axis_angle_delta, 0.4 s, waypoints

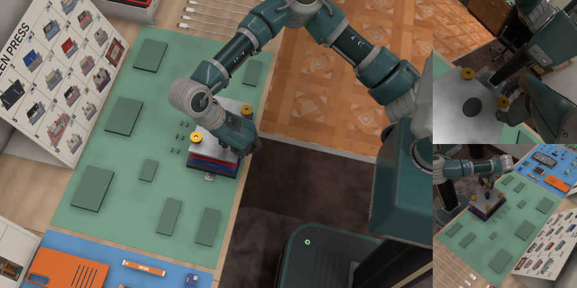R 424 -42 89, 0 1 -100, -99 -12 0, 37, tips 15 21 124, 23 73 125, 6 73 125, -10 41 65, -22 40 58. Base. Camera 351 498 1051, 11 -48 -87, -97 -26 2

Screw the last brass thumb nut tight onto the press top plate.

position: -0.1 0.0 0.0; rotation: -0.01 0.00 1.00 51.8; gripper: 3.7; thumb: 0.0 0.1 0.0; index: 0.0 0.1 0.0; middle: 0.0 0.0 0.0; ring: 0.0 0.0 0.1; little: 0.1 0.0 0.1
base: 0.0 0.0 0.0
